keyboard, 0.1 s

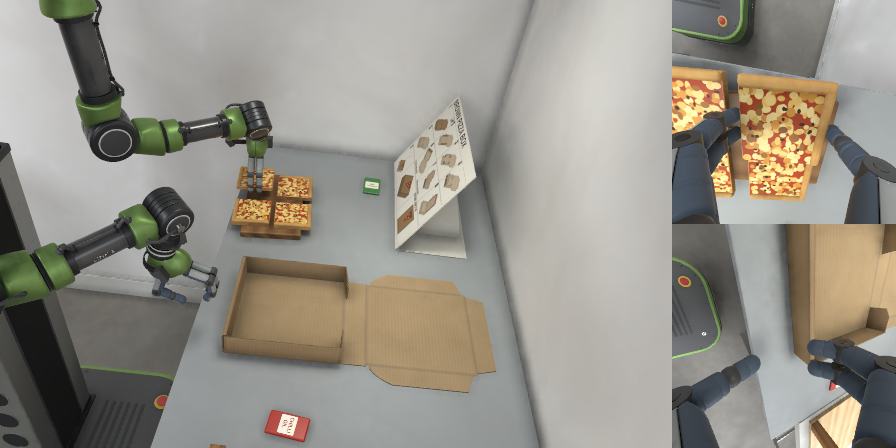R -210 917 814, 46 89 -3, 89 -46 -5, 45, tips 0 -32 130, 12 31 131, -12 31 131. L -137 947 1316, 0 100 0, -1 0 100, 90, tips 0 54 146, 12 -54 147, -12 -54 147. Base. Camera 1828, 6 64 76, 100 -9 0

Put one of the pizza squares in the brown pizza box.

L> d4 r6 s19 e4 x15
